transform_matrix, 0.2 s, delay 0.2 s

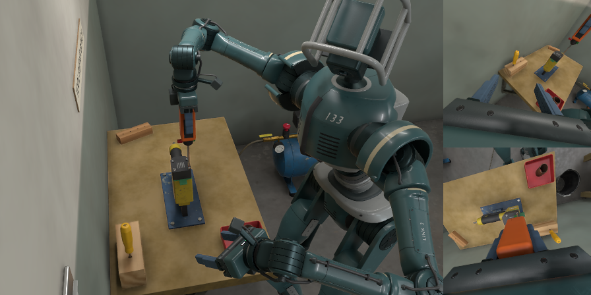R 407 -211 385, 0 -1 -100, 26 97 -1, 42. L 517 187 334, 35 -80 -49, -92 -40 1, 76. Base. Camera 808 826 1147, -35 -71 -61, -89 45 -1
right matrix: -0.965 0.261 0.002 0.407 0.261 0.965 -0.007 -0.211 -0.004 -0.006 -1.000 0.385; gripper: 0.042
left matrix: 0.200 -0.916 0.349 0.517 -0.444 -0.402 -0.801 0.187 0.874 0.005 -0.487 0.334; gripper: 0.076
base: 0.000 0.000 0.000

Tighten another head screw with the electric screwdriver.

right matrix: -0.966 0.260 -0.003 0.409 0.260 0.966 -0.004 -0.212 0.002 -0.005 -1.000 0.372; gripper: 0.032
left matrix: 0.201 -0.916 0.348 0.519 -0.445 -0.402 -0.801 0.187 0.873 0.007 -0.488 0.333
